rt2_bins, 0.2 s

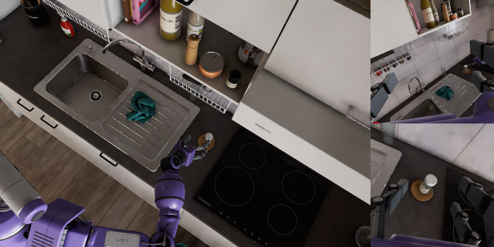R 695 -385 184, 83 -10 -55, 2 -98 22, 90. L 274 269 654, 84 -54 -7, -55 -83 -9, 128. Camera 116 -558 1650, 39 17 -91, 55 -83 8

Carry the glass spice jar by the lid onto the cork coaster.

0 127 128 129 128 128 128 76 128 128 128 128 128 128 0
